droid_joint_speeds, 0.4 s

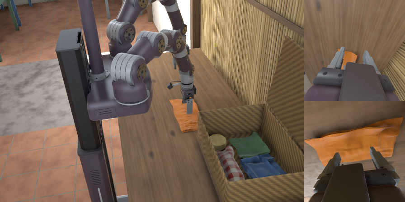R joints -51 79 16 56 1 30 51, 359 187 53, 0 0 -100, 0 -100 0, 93. L joints 37 42 34 80 0 23 52, 385 437 170, 0 -1 -100, 100 -1 0, 59. Torso joints 886. Base. Camera 29 -1181 1011, 9 83 -54, 99 -15 -8

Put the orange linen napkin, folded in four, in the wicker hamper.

[-0.01, 0.32, -0.10, -0.28, -0.01, 0.07, 0.04, 0.01, 0.00, 0.00, 0.00, 0.00, 0.00, 0.00, 0.00, 0.38, 0.000, 0.000, 0.000, 0.000]
